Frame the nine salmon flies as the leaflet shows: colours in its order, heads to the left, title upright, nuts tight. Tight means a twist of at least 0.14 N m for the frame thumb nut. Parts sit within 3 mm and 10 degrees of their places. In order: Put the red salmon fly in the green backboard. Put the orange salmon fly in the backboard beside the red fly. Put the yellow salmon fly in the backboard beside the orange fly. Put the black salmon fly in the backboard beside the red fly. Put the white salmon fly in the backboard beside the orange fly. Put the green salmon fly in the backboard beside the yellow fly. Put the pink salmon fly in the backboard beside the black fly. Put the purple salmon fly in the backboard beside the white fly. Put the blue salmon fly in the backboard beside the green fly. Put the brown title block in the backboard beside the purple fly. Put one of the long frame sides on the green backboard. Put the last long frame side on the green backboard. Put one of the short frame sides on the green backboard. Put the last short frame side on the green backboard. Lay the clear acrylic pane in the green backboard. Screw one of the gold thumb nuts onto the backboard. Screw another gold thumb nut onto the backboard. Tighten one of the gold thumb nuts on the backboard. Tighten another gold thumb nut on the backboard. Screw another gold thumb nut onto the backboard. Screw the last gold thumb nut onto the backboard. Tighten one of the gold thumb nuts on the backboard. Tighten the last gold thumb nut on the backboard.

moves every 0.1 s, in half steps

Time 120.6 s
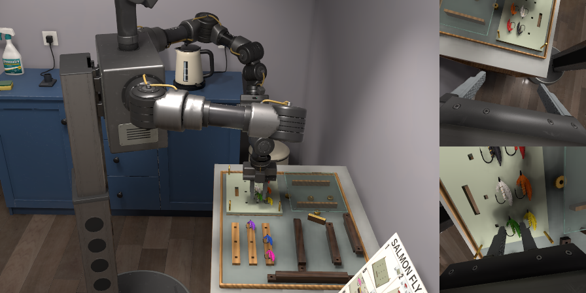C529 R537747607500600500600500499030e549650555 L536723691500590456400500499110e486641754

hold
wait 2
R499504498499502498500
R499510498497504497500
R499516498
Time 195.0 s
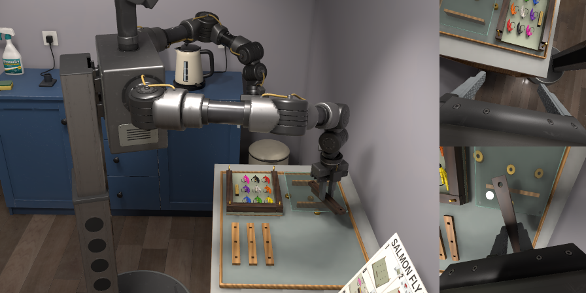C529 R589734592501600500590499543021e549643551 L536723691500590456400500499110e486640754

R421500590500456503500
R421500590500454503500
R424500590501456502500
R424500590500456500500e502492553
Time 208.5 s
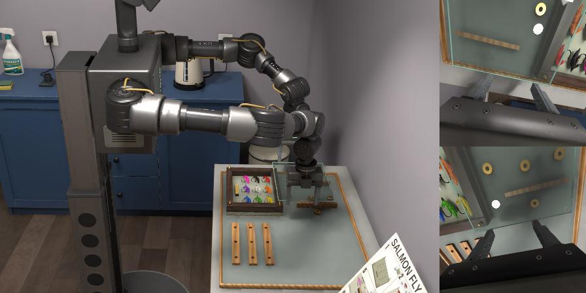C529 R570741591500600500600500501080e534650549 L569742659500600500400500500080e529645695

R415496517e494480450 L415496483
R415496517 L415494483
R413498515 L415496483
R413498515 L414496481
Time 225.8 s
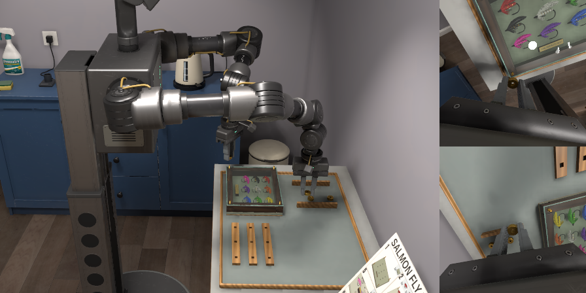C529 R577737598501600500400501502021e534636562 L512735654500600501444500417021e527641706

R424494496501398502500
R428500495501402502500
R434500496500412500500
R445500497498428501500
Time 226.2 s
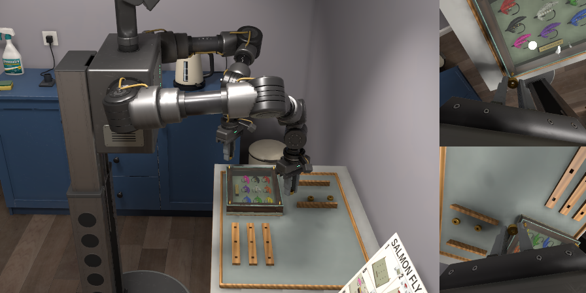C529 R561735597501600500425501434021e533630554 L512735654500600501444500417021e527641706

R457500499498444501500
R470500499500460503500
R482500500501476502500
R492500499500488500500
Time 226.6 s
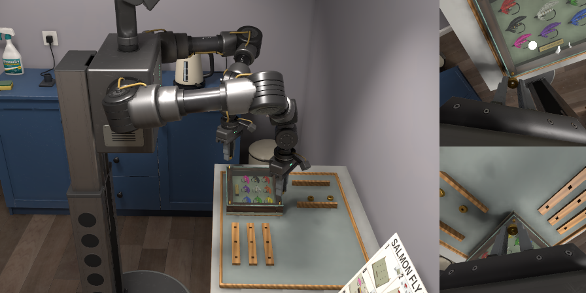C529 R555735597500600500448500415021e533627553 L512735654500600501444500417021e527641706

hold
hold
hold
hold
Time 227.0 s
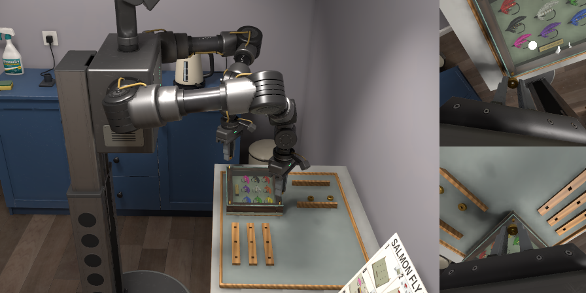C529 R554735597500600500449500414021e533627553 L512735654500600501444500417021e527641706

hold
R502518496 L501518502
R500534494 L501534502
R500540494 L501540502
R502530499500504500500 L503530500499504498500
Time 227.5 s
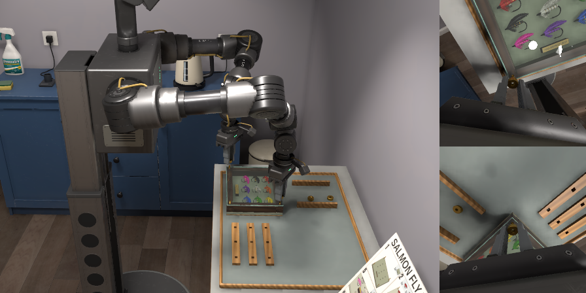C529 R555740596500600500449500414021e533631553 L512740654500600501444500417021e527646706

R500522500500526500500 L500522500500526500500
R500514500500550500500 L500516500500548500500
R500512500502564499500 L500512500500562500500
R500510500500570500500 L500510500500570500500e502500499
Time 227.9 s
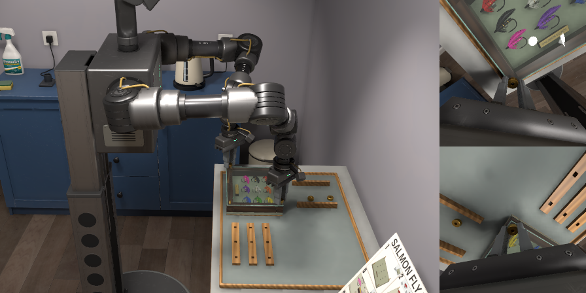C529 R555744596500600500428500431021e534636553 L512744654500600500424500435021e527649706

R498508501500586500500 L500508500500588500500e502496496
R500502500500608500500 L500502500500608500500e502488493
R500502500500622500500 L498500501499622498500
R500502500500624500500 L498500501499624498500
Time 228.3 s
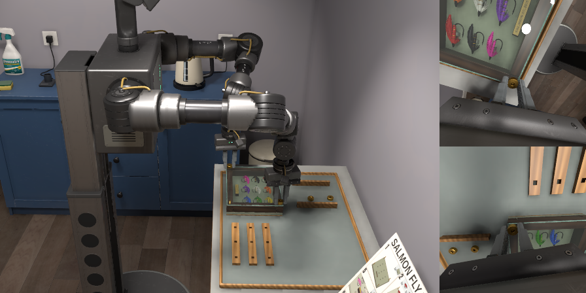C529 R555745596500600500402500481021e534641550 L512745654500600500401500486021e528647705

R500502500500624500500 L500500500502624499500
R500502500500624500500 L501500502502624499500e502488493
R501502502500624500500 L501500502502624499500
R501502502500624500500 L500500500499624498500
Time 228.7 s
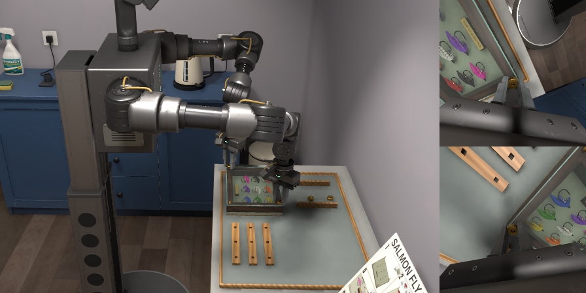C529 R554745596500600500427500568021e534647547 L512745654500600500431500573021e528646704

R503502500500624500500 L500500500499624498500
R503502500500624500500e498524491 L500500500500624500500e500488494
R503502500502624499500e499510493 L500500500500624500500
R503502500500624497500e499504496 L500500500499626498500
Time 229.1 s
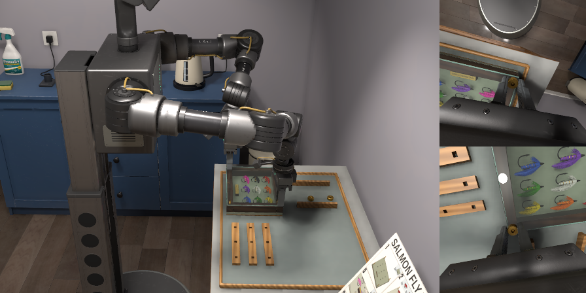C529 R554745597500600500502500600021e533652545 L512745654500600500508500600021e528644703

R503502500500624500500e500500500 L500500500499626498500
R502502499500624500500e500502500 L500500500499624498500
R502502499500626500500e500498500 L500500500500624500500
R502502499500624500500e500502500 L500500500500624500500
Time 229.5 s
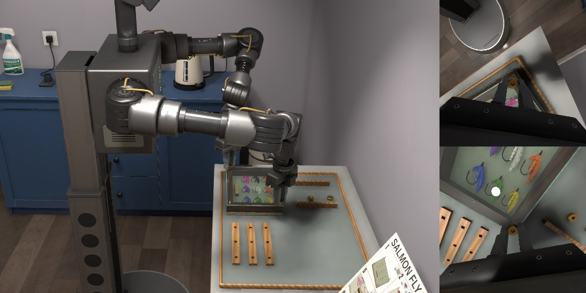C529 R554745597500600500568500573021e533652545 L512745654500600499573500568021e528642703

R502502499500624500500e500504500 L500500500502624499500
R502502499500624500500e500502500 L500500500502624499500
R502502499500626500500e500500500 L499500498500626500500
R502502499500624500500e501500504 L499500498500626500500
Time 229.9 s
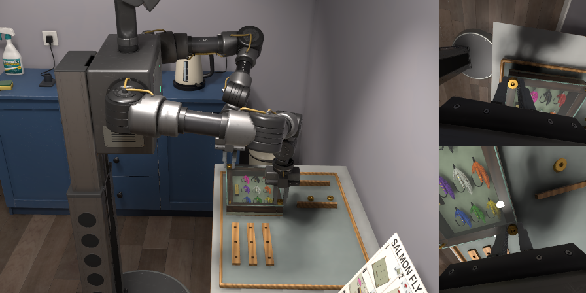C529 R555745597500600500599500487021e533652545 L512745654500600500598500481021e528640701

R502502499500624500500e499502498 L499500498500624500500
R502502499500624500500e499502498 L497502500500624500500
R502502499500626500500 L497502500500624500500
R502502499500616500500e499510498 L497502500500618500500
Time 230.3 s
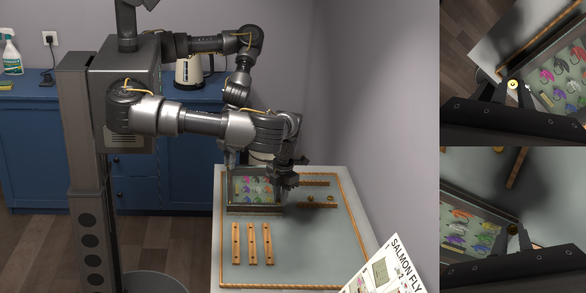C529 R555745597500600500556500417021e533653545 L512745654500600500551500414021e529638699

R502502499500576500500 L497502500500578500500
R500502500500534500500
hold
hold
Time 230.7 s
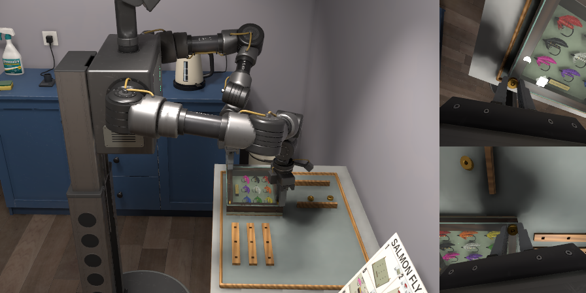C529 R555745597500600500524500403021e533654545 L512745654500600500519500402021e529637698

hold
R500502500500498500510 L497502500498500501510
R500502500500498500508 L497502500498500501508
hold
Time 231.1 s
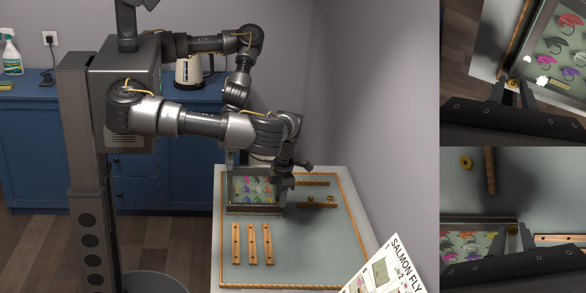C529 R555745597500600500525500403029e533654545 L512745654499600500518500402029e529637699

hold
R499500498500472500500 L500498500500472500500
R499500498500426500500e503478503 L502498499500426500500e501502504
R500500500500386500500 L502498499500386500500
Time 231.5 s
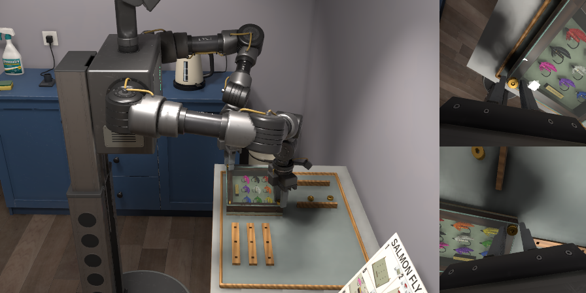C529 R555745596500600500544500410029e533653545 L512745654499600500538500408029e528638699

R501498502500370500500 L500500500500370500500
R498500501500366500500e503470510 L498500501500366500500e500510506
R500498500500366500500 L500500500500366500500
R499498498500368500500 L502498499500368500500
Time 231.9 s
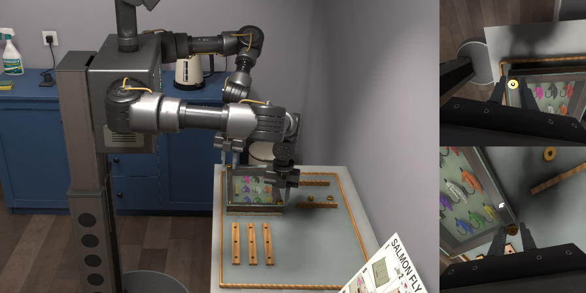C529 R555745597500600500599500489029e534646547 L512745654500600499598500482029e528639700

R499498498500368500500e502466514 L502500499498368501500e499512508
R498498501500368500500 L501500502500368500500
R498498501500366500500 L500500500500366500500
R500500500500368500500e500468518 L498500501500368500500
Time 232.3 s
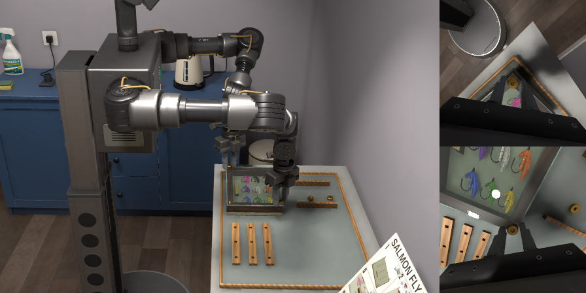C529 R555745597500600500578500562029e534640550 L512745654500600499582500557029e528642702

R499500498500366500500e501480510 L500498500500366500500e501510504
R500498500500368500500e500492506 L500498500498366501500
R500498500500368500500e500496500 L500498500498366501500
R500500500500368500500e500500500 L498502501500368503500
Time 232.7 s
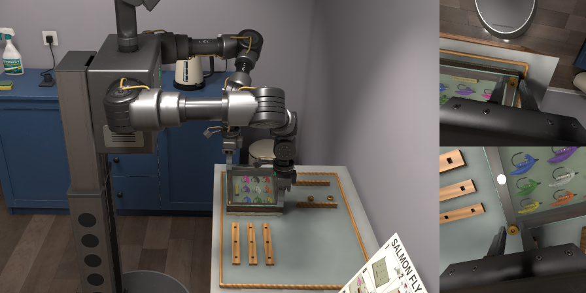C529 R554745596500600500501500600029e534638552 L512745654501600499507501600029e528644704

R500498500500366500500e500498500 L500500500501368502500
R500500500500368500500e500502500 L500500500501368502500
R500500500502366499500e500500497 L499500498500366500500
R500500500502368499500e500496500 L498500501500366500500
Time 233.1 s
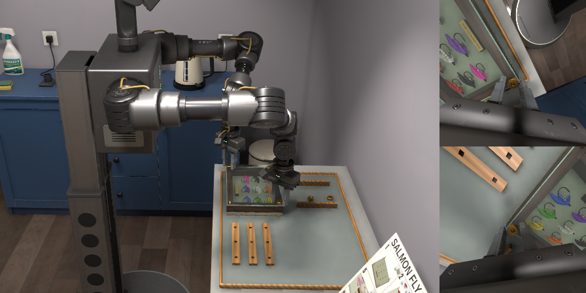C529 R555745596500600500415500553029e534637552 L512745654501600500419501559029e528646704

R500498500500366500500e500498500 L498498501500366500500
R499500498500368500500e499508498 L500500500501368502500
R500498500500368500500 L500498500501368502500e500504497
R500498500500394500471e500496500 L500498500500394500471
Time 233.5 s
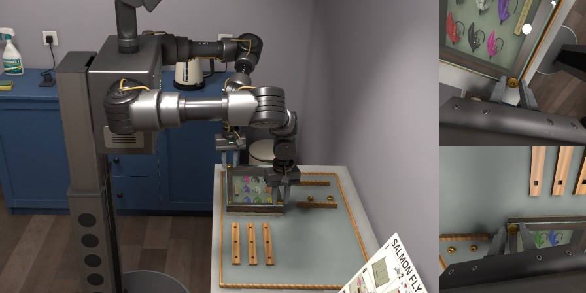C529 R555745596500600500405500468029e534637552 L512744654500600501403500474029e528648705

R500498500500440500500 L500498500500442500500
hold
L500500500500498500500
hold
hold
